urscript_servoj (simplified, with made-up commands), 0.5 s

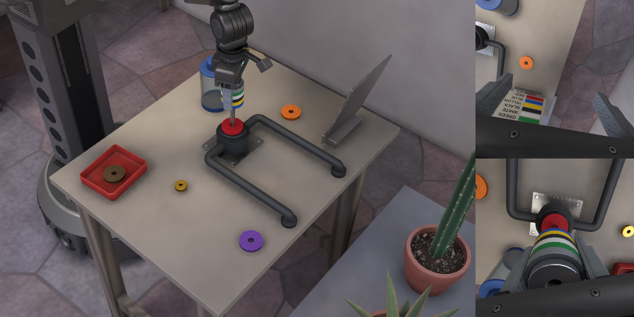R joints 111 -6 -123 62 -68 34 -41, 613 -34 165, 0 0 -100, 34 -94 0, 54. L joints 133 17 -132 77 -74 45 141, 591 250 326, 0 0 -100, 0 100 0, 110. Torso joints 692. Base. Camera 1276 -863 1119, -41 53 -74, 79 62 0
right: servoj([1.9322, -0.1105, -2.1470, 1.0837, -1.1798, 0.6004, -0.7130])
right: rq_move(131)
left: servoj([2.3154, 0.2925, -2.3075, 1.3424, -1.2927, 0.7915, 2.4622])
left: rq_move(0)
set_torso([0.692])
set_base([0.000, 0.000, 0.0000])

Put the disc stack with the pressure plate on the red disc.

right: servoj([1.8667, -0.1051, -2.1512, 1.0934, -1.1447, 0.5349, -0.6932])
right: rq_move(154)
